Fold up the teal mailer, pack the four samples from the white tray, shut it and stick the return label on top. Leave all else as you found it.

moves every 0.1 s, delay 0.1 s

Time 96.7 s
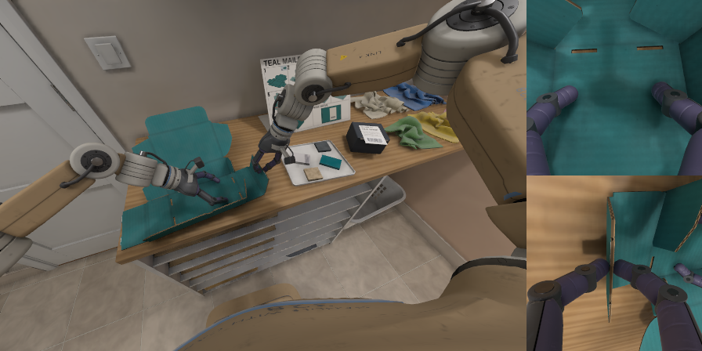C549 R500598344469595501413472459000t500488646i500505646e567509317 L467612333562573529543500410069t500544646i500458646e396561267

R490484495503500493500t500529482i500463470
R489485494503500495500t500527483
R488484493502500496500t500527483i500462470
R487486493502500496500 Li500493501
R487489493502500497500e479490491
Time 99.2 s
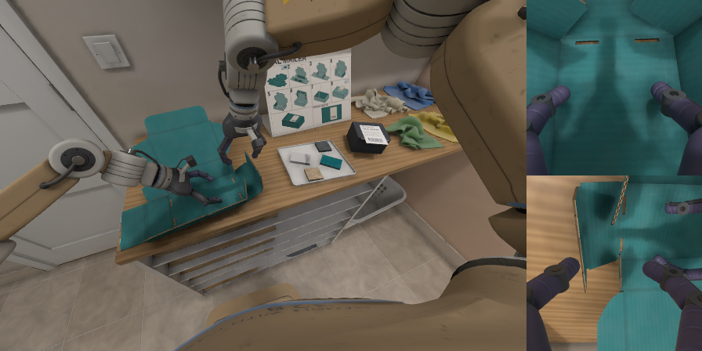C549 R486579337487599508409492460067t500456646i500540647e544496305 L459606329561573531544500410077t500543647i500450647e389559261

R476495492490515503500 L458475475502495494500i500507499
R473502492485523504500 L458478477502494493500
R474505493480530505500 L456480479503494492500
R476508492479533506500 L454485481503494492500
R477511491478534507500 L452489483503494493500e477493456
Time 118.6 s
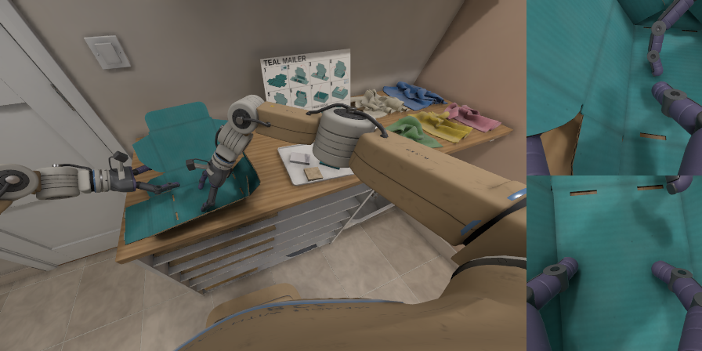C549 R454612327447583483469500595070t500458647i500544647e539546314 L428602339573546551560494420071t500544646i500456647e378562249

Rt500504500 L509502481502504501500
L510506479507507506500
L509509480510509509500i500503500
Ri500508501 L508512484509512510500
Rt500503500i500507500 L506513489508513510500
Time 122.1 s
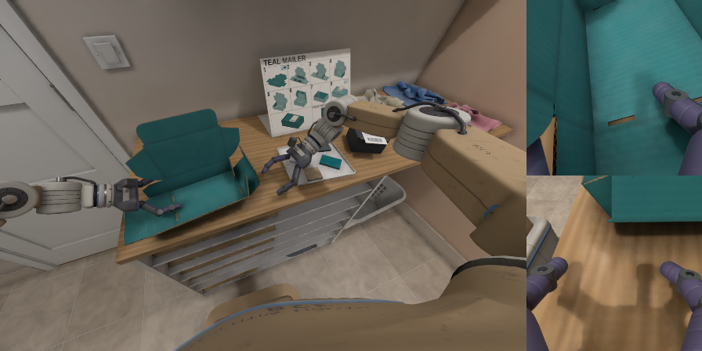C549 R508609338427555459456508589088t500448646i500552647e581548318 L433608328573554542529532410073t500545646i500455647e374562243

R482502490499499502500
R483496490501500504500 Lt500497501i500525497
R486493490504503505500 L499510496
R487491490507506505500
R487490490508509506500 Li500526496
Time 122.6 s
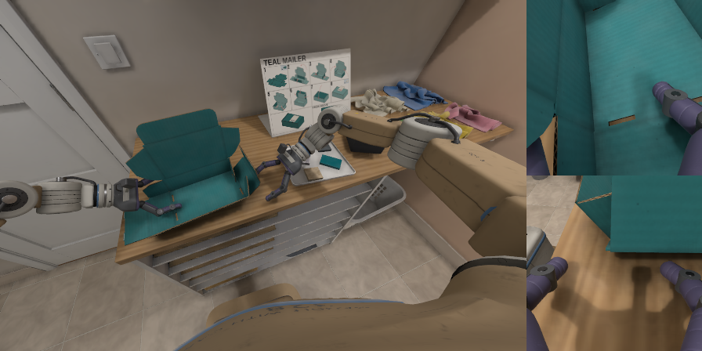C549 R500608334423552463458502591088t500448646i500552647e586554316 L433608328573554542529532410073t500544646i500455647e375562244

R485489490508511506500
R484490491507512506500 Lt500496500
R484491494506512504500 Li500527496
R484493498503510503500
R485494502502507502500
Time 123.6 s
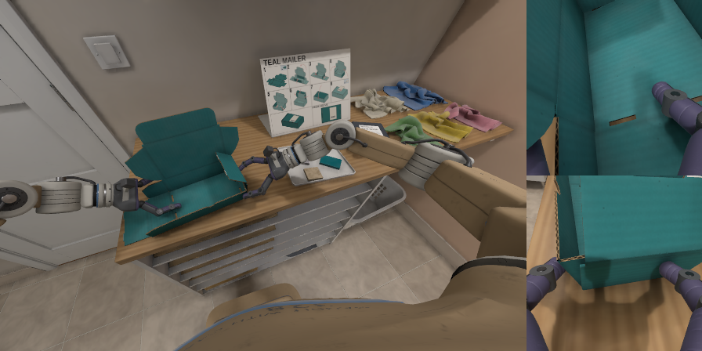C549 R486603336414548484475489596088t500447646i500551646e590562311 L432608328573554543529532410071t500544646i500456646e374562244

R494498502t500502501
Ri500501501 Li500528496
R498498497501498500500
Rt500502500
Rt500502500
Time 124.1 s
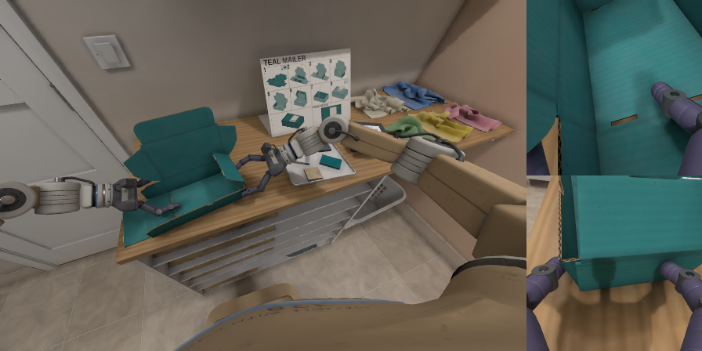C549 R486603337414549482473489596088t500447646i500552647e588561313 L432608328572554543530532410069t500543646i500457646e374562243

hold
R498498497503499502500t500505500i500493500
R500496495509501505500t500520499i500471498 Li500527497
R500493494513500507500t500533495i500452490
R499492494513497507500t500532494i500452488 Lt500498501
R494492495512492505500t500523495i500466490
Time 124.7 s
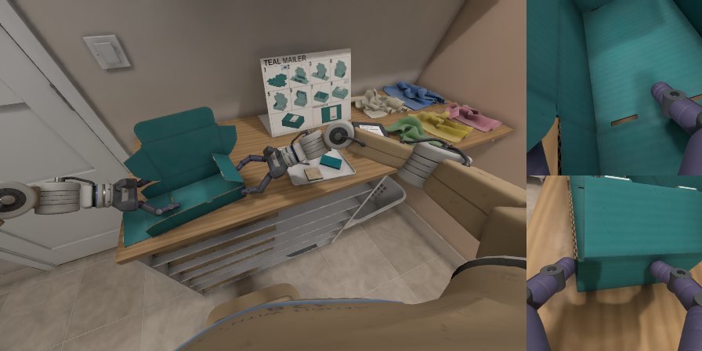C549 R486601336411545489476475594053t500461646i500531645e593564309 L432608328572554543530532410069t500543646i500457646e374562243

R490494496510487502500t500525495i500480495
R486495496507483498500t500517497i500497502
R484498496504481494500t500512498i500505505
R483500494502482491500t500506499i500511507 Lt500499500
R482502493500483489500t500506499
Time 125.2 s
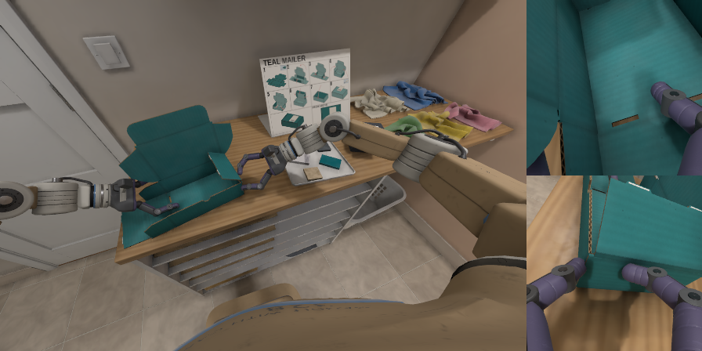C549 R484600336416549476456466583033t500465646i500514638e582556316 L430608328572554543530532410068t500543646i500457646e373561243

R483503493499485486500t500505499i500514508 Li500526497
R484503495499488483500t500504500i500517509 Lt500502501
R488503496499492485500t500492501i500529510 Lt500503501i500522497
R492501496t500500501i500523508 Li500518498
R496500496500498497500t500489500i500537505 Lt500506502i500511499
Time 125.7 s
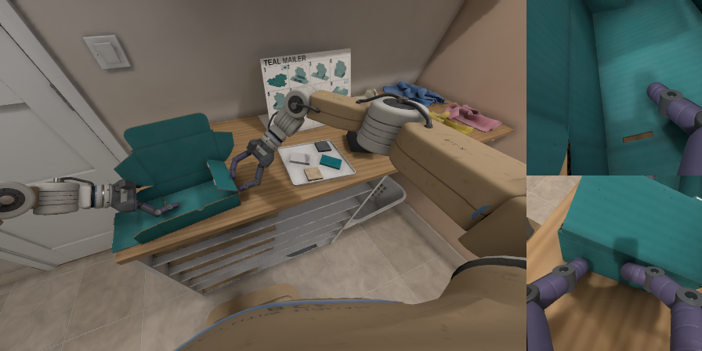C549 R481602335436565459435482574036t500463646i500516641e559542320 L432609328573554543528533410053t500539645i500469646e374561243

Rt500489500i500546504 Li500508499
Ri500552502 Lt500507501i500506499
R494499496i500555500 Lt500509501i500504499
Ri500550496 Lt500510501i500503500
Ri500543494 Lt500512501i500502500
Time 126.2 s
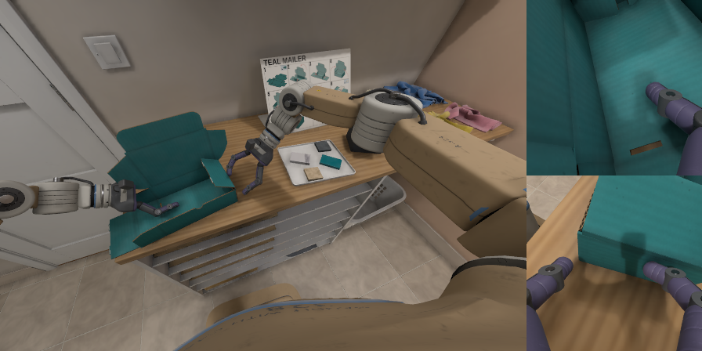C549 R482603335437566460435483574074t500452647i500542645e559542320 L431609328572555543528533410055t500537645i500466646e374561243

Ri500537493 Lt500514501i500502500
Ri500522494 Lt500515501i500501500
Ri500512497 Lt500517501i500501500
Ri500503500 Lt500519501i500500499
Ri500496502 Lt500520501i500499500
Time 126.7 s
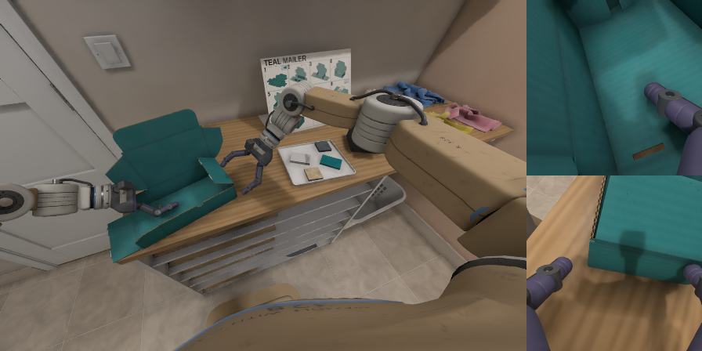C549 R481603336436566461436483575105t500452647i500573642e560542320 L431609328572554543529534410058t500536645i500462647e374562242

Ri500492503 Lt500522501i500499500
Ri500487504 Lt500523500i500498500
Ri500483504 Lt500524500
Ri500480504 Lt500525500i500498500
Ri500478504 Li500498500
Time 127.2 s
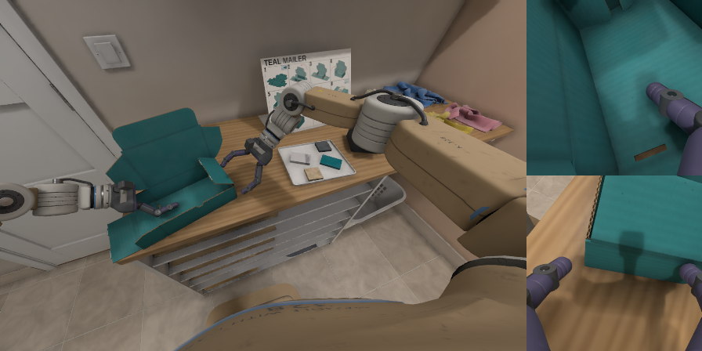C549 R481602336435566461437482575099t500452646i500567644e560542320 L431609328573553543528534410063t500539645i500460647e374562242

Ri500476503 Lt500524499i500498500
Ri500475503 Li500498500
Ri500474502
Ri500476502
Ri500480501
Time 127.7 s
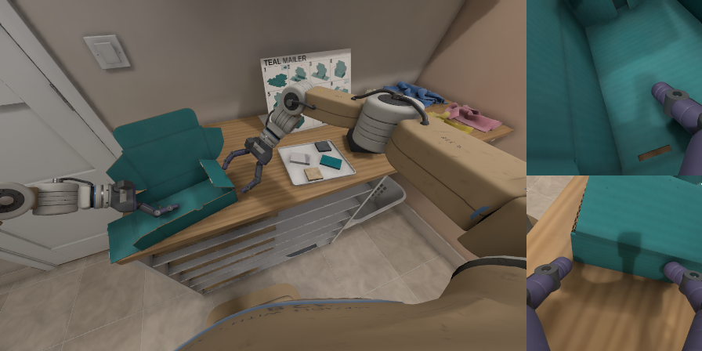C549 R481602336435565461437481575081t500452647i500549646e560542320 L432608327574553542528533410071t500545645i500457647e374561243

Ri500485501 Lt500517500
Ri500489501 Lt500515500
Ri500494501 Lt500514500
Ri500497501 Lt500513501
Ri500499501 Lt500512501
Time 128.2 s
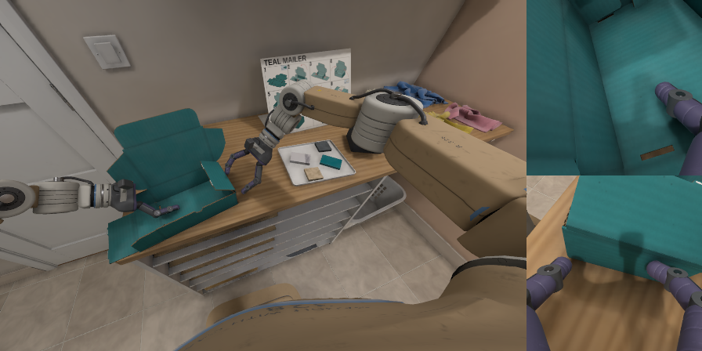C549 R481602336436566461436482574072t500452646i500540647e559542320 L432608327574554541527532409072t500545646i500457647e374561243

Ri500500501 Lt500511501
Ri500502501 Lt500511501
Ri500503501 Lt500510501
Ri500505501 Lt500510501
Ri500506501 Lt500509501
Ri500507501
Ri500508501 Lt500509500
Ri500510501 Lt500508500
Ri500511501
Ri500512501
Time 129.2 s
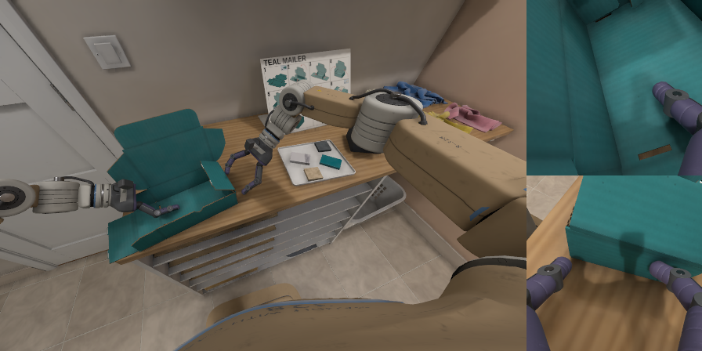C549 R481602336436566460435482574074t500452646i500542646e559542320 L432608327574554541527532409070t500544646i500457647e374561244

Ri500513500 Lt500507501
Ri500514500
Ri500515500
Ri500515500 Lt500507501
R496499492498500501500t500495499i500522499 Lt500506501
R496499489495505503500i500523499
R495500486492510505500t500496500i500524499
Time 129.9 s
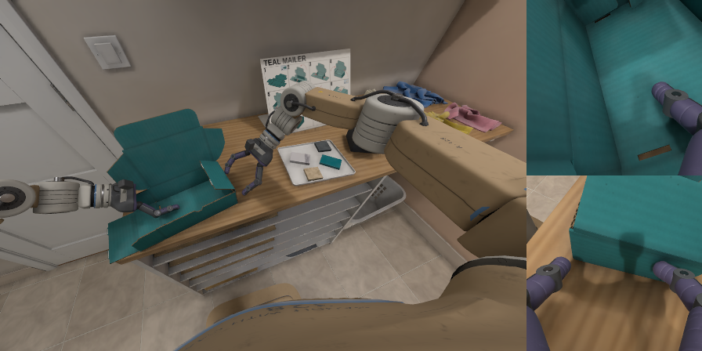C549 R481602335433564461439483578085t500448646i500550646e563545320 L432609327574554541527532409069t500543646i500457647e374561244

R494499486493512507500i500520498
R493498487494513507500
R492497491496514506500
R495497494498513506500i500502500
R499496496503511508500i500496501
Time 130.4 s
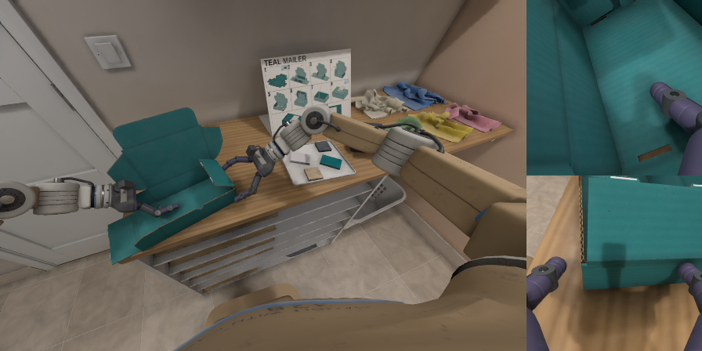C549 R478602331419554476463486592106t500447646i500569645e579560315 L432609328573553542528532410068t500542646i500457647e375561244

R503494497507507509500i500492502
R503492498509501509500i500490502e517507493
R501492498509495507500t500507501i500482504
R498493498509491505500t500523499i500460501 Lt500509501
R496494497508489503500t500537494i500442491
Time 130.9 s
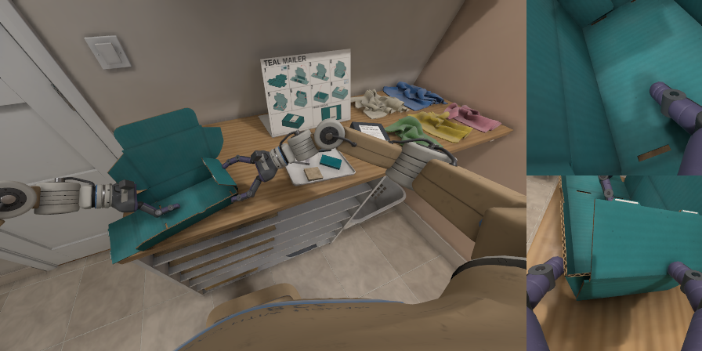C549 R478598331413546483466468588081t500453647i500550649e586564313 L432609328573554542528532410068t500542646i500457647e375561244

R496495497508488501500t500532493i500449488
R495496497507487499500t500529491i500462483
R494495498507487497500t500529491i500479489 Lt500511501
R493497498505488495500t500520496i500497500
R493502500500490492500t500508501i500511508 Lt500514501
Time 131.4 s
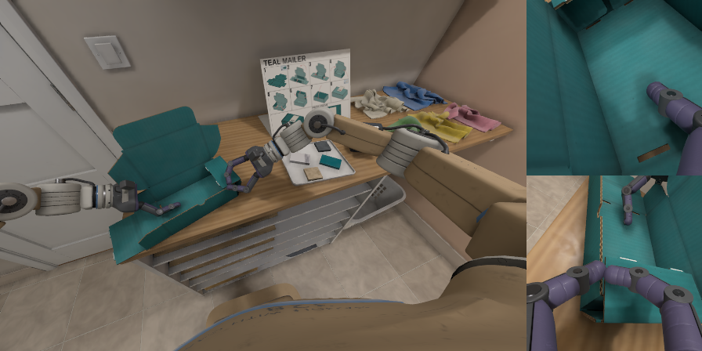C549 R475597328420551470446460574000t500487641i500499635e577556317 L432609328573553543529534410065t500539646i500457646e374562243

R492505501497493489500t500502502i500515509
R492508502495497487500t500499502i500515507 Lt500516500
R492512502494499486500t500498502i500511504
R493516503494500486500t500497502i500508502 Lt500517500
R494517503496500488500i500506502 Lt500518499
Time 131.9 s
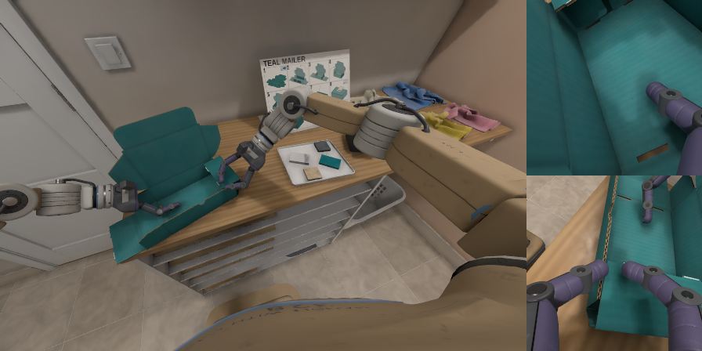C549 R474598329434561457434479572013t500487642i500516644e558544321 L432609329573553544529534411065t500538646i500457647e374562244

Rt500496503i500505501 Lt500519499
R497516502501501496500t500496504i500504501
Rt500496504i500504501 Lt500520499
R497516502502501499500
R497512502t500495504i500503501 Lt500521499
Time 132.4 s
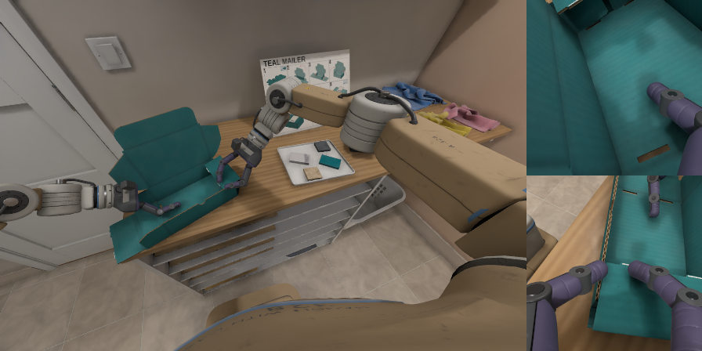C549 R473598329438564455433486573019t500486642i500521646e552541320 L432609329573552544529535411066t500539645i500457647e374563244

R497503501
R498494501t500492504i500507501 Lt500521499i500501500
R499485500t500463503i500529501 Lt500521499
R503478501 Li500501501
R509476504t500493500i500501500
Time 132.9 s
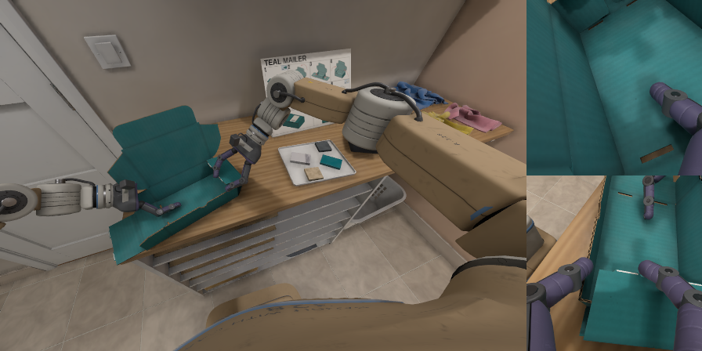C549 R474593329438565457433485573072t500455647i500543648e555538319 L433608328573552544530534411068t500542645i500457647e375562243

R517480510t500503499i500498499
R526488516t500493499i500508499e508482502 Lt500520500i500501500
R533495522e506483501
R538502526e499487500
R537508526e494494499
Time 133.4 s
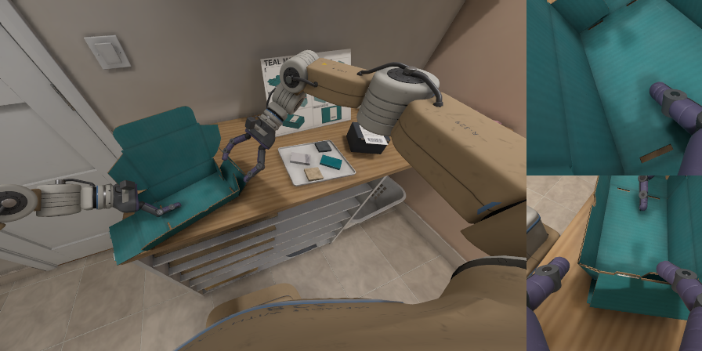C549 R487588339438565457433485573088t500447646i500551647e559531320 L432609328573552544530534411067t500541646i500458647e375562242

R531511521 Li500500499
R523510514i500501500
R512505505i500501500
R504502500
R501500498 Li500499500
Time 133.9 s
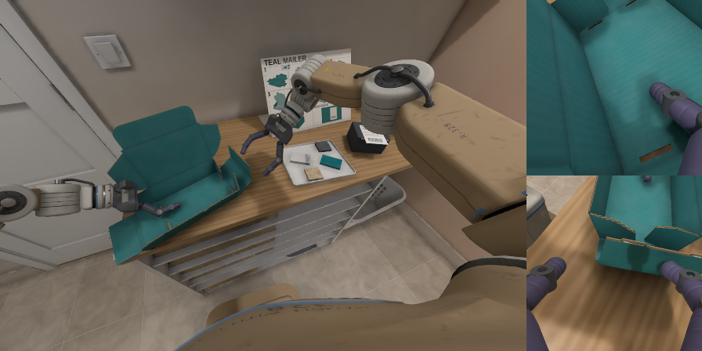C549 R496592346438565457433485573090t500446646i500553647e558531320 L432609328573552544530534411067t500541646i500458646e375562242

hold
hold
Lt500521499
R500499498
hold
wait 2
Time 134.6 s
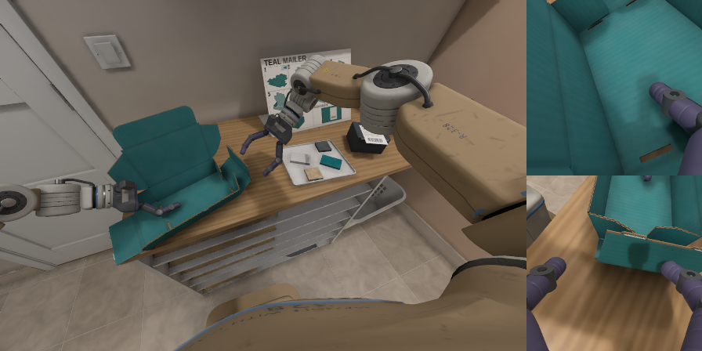C549 R496592346438565457433485573090t500446646i500553647e557531320 L432609328573552544530534411068t500541646i500457646e375562242

R502513497494505498500
R503526497489509497500
R502532496487510497500 Li500500501
R499529496489508498500
R494524493491506500500 L503510496
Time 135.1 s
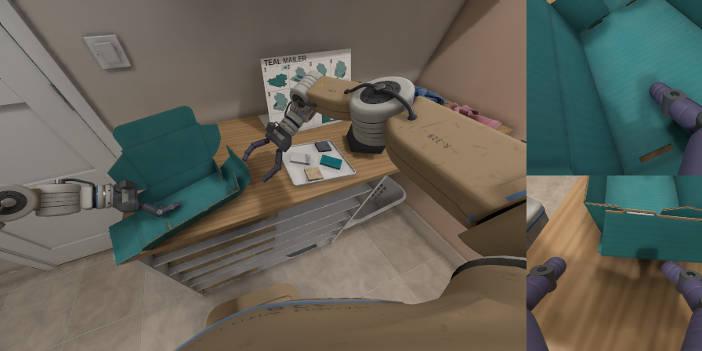C549 R496602345435561454441498581090t500446646i500553647e553541319 L432609328573552544530534411068t500541646i500457647e375562242

R491518490493504502500
R488510488495503503500
R486503487498503503500 Lt500522499
R486497487502505504500
R488494487504505506500e513506502
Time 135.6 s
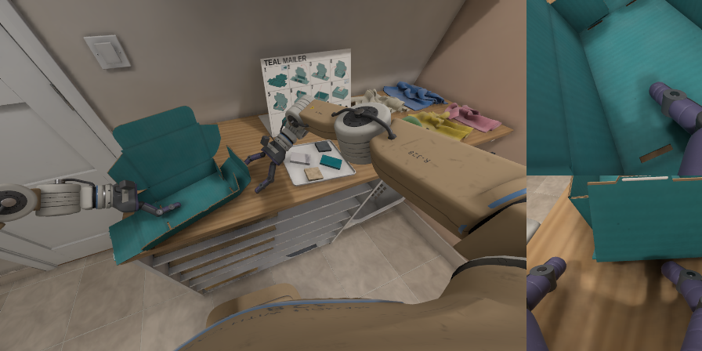C549 R489609340429554455448503585090t500446646i500553647e552547318 L433609328573552544530534411068t500541646i500457647e375562243

R490494486505504505500e521514502 Li500500499
R493493487505502504500e527521500
R496491490506502503500e531527497
R495491493506503503500i500499500e528527493 L503511496
R493491493507504503500e522525492
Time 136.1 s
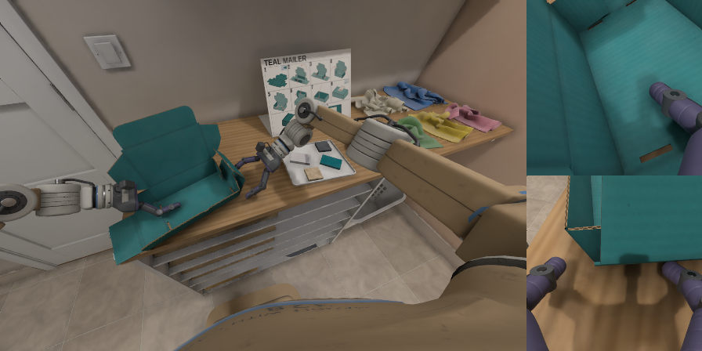C549 R484606336423553465453491588091t500446646i500554647e566559316 L432608328573552544530534411068t500541646i500457646e374562242

R491492492506503503500e514517493
R491493492504501503500i500499500e507508496
R491495492502499502500e501502499 Li500501500
R492496492501498502500e497499501
R494497492501499501500
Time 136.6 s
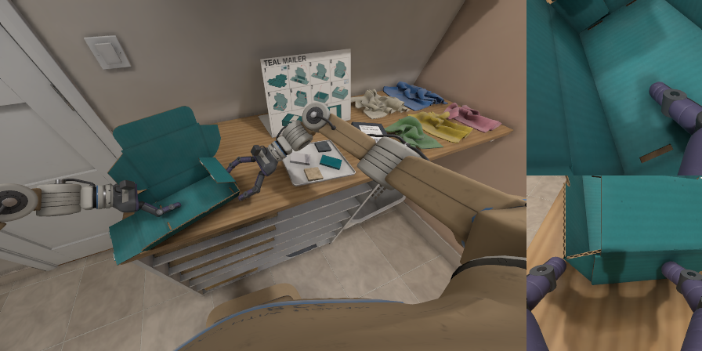C549 R480604334421554470456484588091t500446646i500554646e571564314 L432608328573552544530534411068t500541646i500457646e374562243

R496497491501500501500i500498501
R498497489501502501500e509507497
R500498486501503501500 Li500500501
R500498484500505501500i500495501
R501498483500506501500i500493501 L503511496500502504500
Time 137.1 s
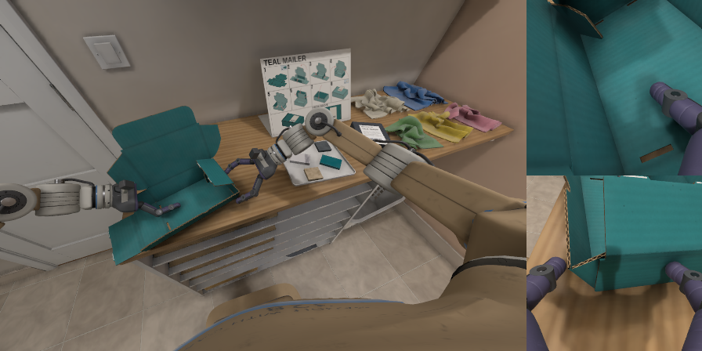C549 R480604330419554476462483591096t500446646i500558646e577569311 L432608328573552543529533410069t500542645i500457647e374562243

R501499482500506501500i500490501 L503511497500504504500
R501499482500506501500i500488501 L504511498500505504500
R500499483500506500500i500487501 L504511498500505504500t500520499
R500500483500506500500i500486501 L503511498500504505500t500519499
R500500484500506500500i500486501 L503511498501504505500t500517499i500500499
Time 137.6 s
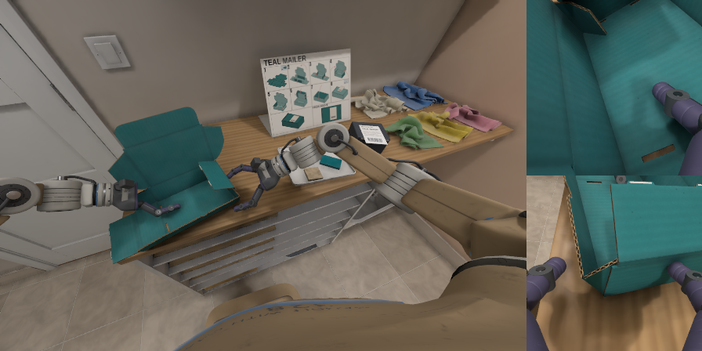C549 R481603324416553488476483595096t500446646i500558646e585577304 L433608328576552538524532408071t500544645i500457647e376561247

R500500484500505501500i500485502 L503512498501504505500
R499500487500504501500i500484502 L503512498501504505500t500516500
R498500490500502500500 L503512498501503505500t500515500
R498500493500500500500i500484501 Lt500514500
Ri500484501 Lt500513500
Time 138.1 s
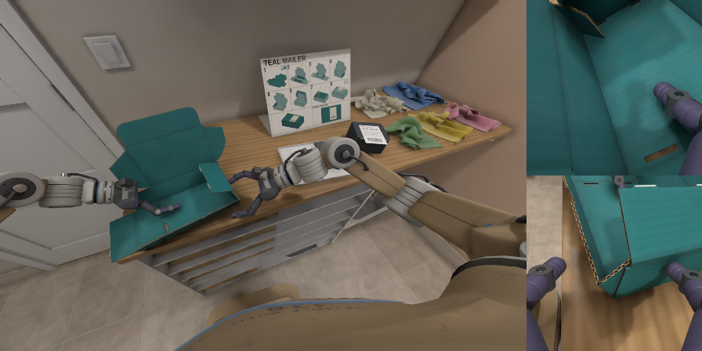C549 R481603319415553497486483597093t500446646i500556646e587581301 L433608328578552535520532407072t500545645i500457646e377560249

L502512498501501506500t500512500
Ri500483501 Lt500511500
hold
R499500497499497499500t500496500i500487501 Lt500510501
R505501499498495499500 Li500500501
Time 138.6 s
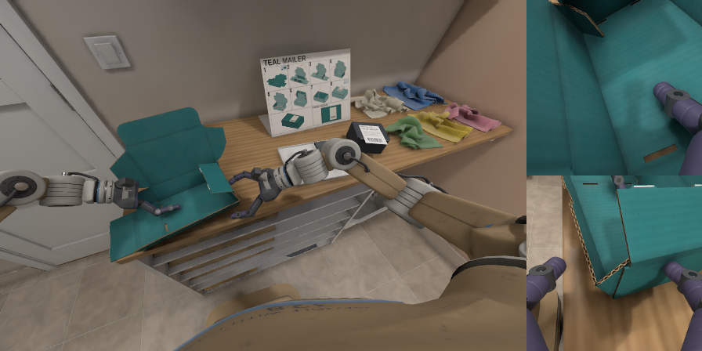C549 R481603319415553497486483597092t500446646i500555647e588581301 L433609328578552534520531407072t500545645i500457646e377559249

R510502502497493499500i500488501 Lt500509501
R512503505496493500500i500491501
R512504508496495499500i500495501 Lt500509500i500501500
R511504509495496499500i500500501
R510504510495496499500i500503500
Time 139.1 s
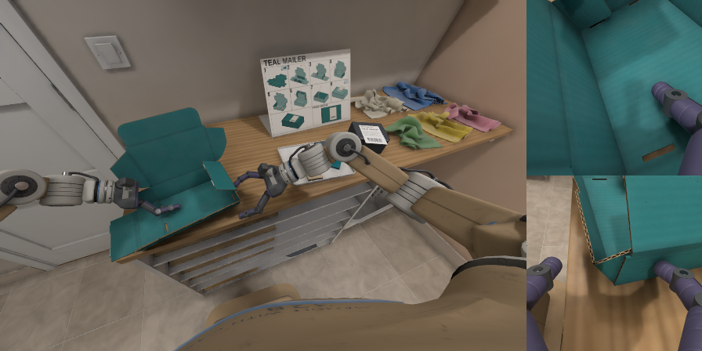C549 R486605322416553487478488597087t500442646i500546648e589577303 L433609328578552534519531407070t500544646i500457647e377559250

R505503512496496499500i500505500 Li500501500
R502502514497496499500i500507499 Lt500509501
R499501514497497499500i500507499 Lt500508501
R498500512499497499500i500506499
R494497508502498500500i500505499
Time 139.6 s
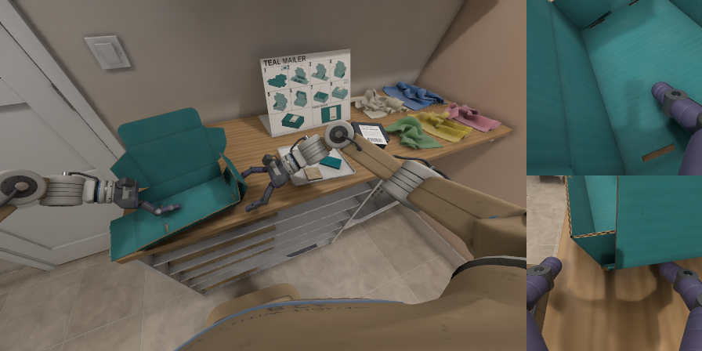C549 R488606328418553478471496596094t500442646i500553647e584572308 L433609328578552534519531407070t500543646i500457647e377559250

R491495504504499501500
R489494499505500501500 Lt500508500
R489493495504500501500
R490493494503499501500i500501500 Li500501499
R491494494i500501500 Lt500507500
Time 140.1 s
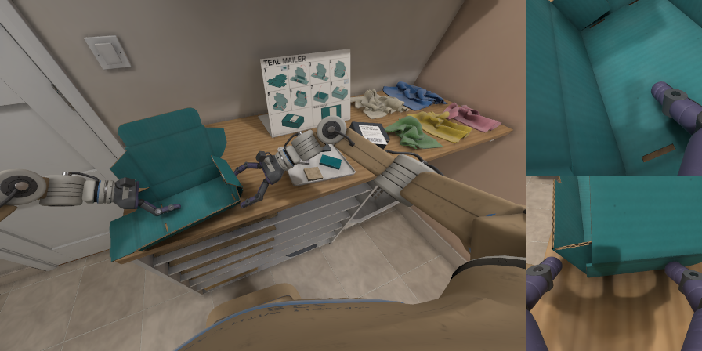C549 R483604329418553480469489595098t500442646i500557646e581572309 L433609328578552534519531407069t500543646i500457647e377559250

R495496496502499500500
hold
Lt500507501
Ri500499500 Li500499501
Rt500509500i500491500 Lt500498501i500500501
R499499500500501500500t500512500i500487500 L502512499t500496500
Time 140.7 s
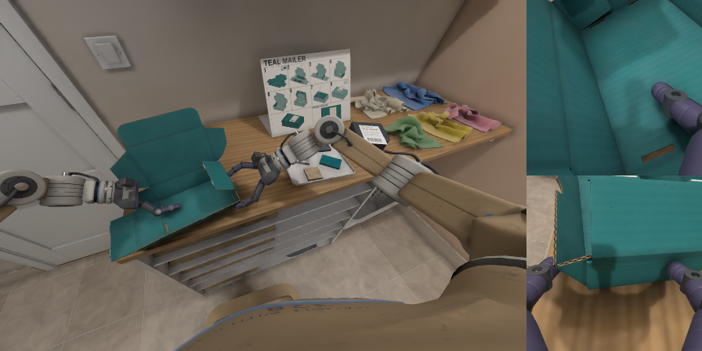C549 R481603328418553480469487594099t500443646i500558646e580572309 L434609328578552534519531407069t500543646i500457646e377559250

R499498501i500487500 L502512498t500496500
R499498501500501500500t500497501i500496501 L501512498t500495500
R498499501500501500500t500511500i500475499 L501512498t500491499i500515498
R498499501500502500500t500527497i500455491 L501512498t500478495i500536491
R498499501t500540491i500443481 Lt500466489i500552479
